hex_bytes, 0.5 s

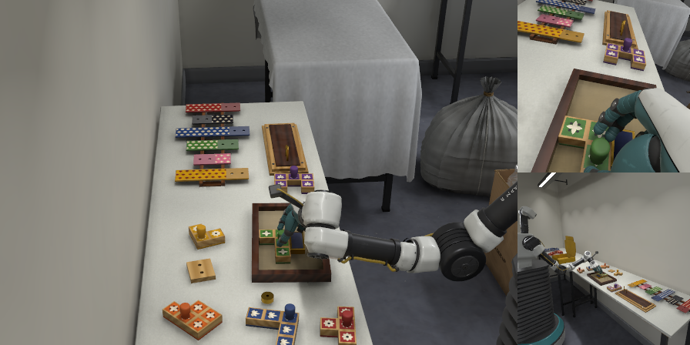R 49 978 1336, -42 89 15, 19 -7 98, 35, tips 15 22 124, 24 72 125, 7 73 125, -10 41 59, -22 40 52. Base. Camera 1034, 0 52 86, 100 1 0

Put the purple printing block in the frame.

8D89196647DD8008109F680080080080080080080080180D8027F684B80D7EE83C800800800
